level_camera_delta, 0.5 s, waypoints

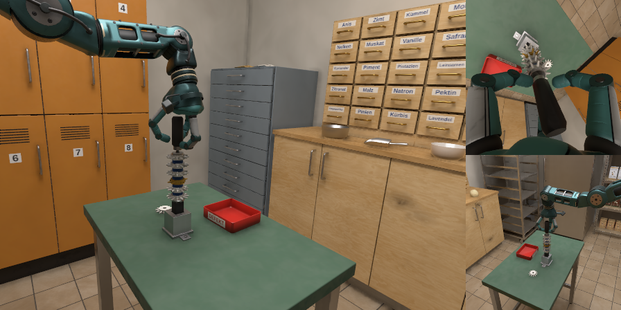R -140 144 712, -21 96 19, -70 -29 65, 34, tips 0 -27 135, 21 12 135, -21 12 134. Base. Camera 391, 1 23 97, 100 -4 0

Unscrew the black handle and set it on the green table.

R505500501500634500503t500500501i502501501m498501501 B500500500
